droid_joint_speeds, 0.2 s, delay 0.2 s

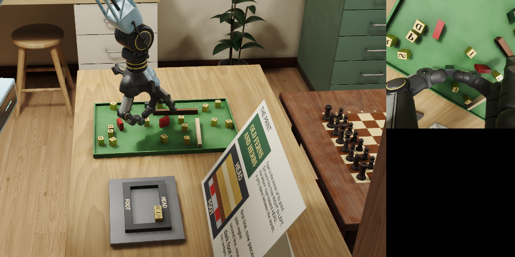R joints -18 29 14 125 -14 23 -6, 525 273 66, 5 5 -100, 65 75 7, 10, tips 0 -19 158, 30 108 170, 0 14 161, -30 104 172. Torso joints 514. Camera 698 -1245 1030, -1 84 -55, 100 3 3

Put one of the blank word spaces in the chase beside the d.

[0.50, -0.10, -0.07, 0.16, 0.18, -0.07, -0.15, 1.00, 0.000, 0.000, 0.000, 0.000, 0.000, 0.000, 0.000, 0.000, 0.000, 0.000, -0.022, 0.010, 0.000]
